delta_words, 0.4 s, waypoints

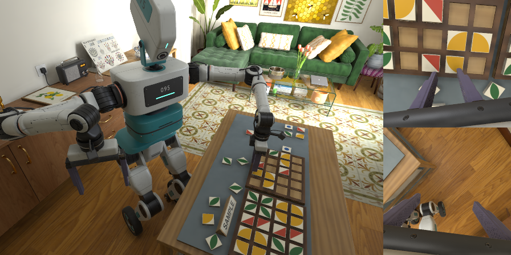R -270 577 498, 0 100 0, -96 0 -27, 128. L 319 761 796, 1 100 0, -17 0 -99, 47. Base. Camera 818, 1 57 82, 100 -2 0

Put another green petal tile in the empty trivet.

R right 0 L left 30 down 3 away 53 ccw 29 open 8 B500500500
